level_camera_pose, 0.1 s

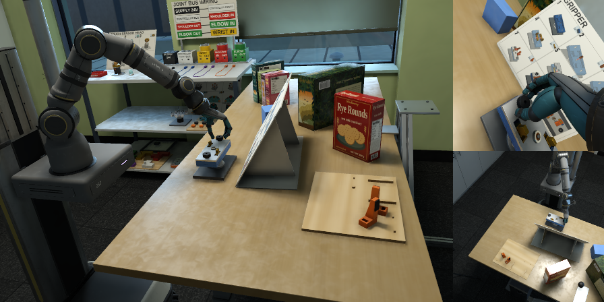R -72 489 1216, -2 100 -1, 99 2 11, 31, tips 13 17 105, 20 60 105, 5 61 105. Base. Camera 586, -4 41 91, 100 9 0
R482622554498600499599502511031t500500500i500500500m500500500 B500500500

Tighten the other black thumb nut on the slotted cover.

R483621554499600499584501554031i500501500m500501500
